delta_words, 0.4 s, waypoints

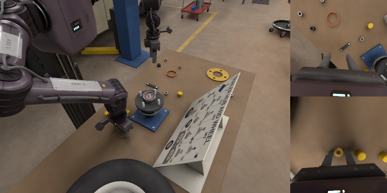R -127 652 410, 0 100 1, -73 0 68, 38. L 27 492 794, 0 100 0, 19 0 -98, 50. Base. Camera 664, -3 71 71, 100 4 0

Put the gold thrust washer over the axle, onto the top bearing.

R up 6 close 16 L right 0 B500500500
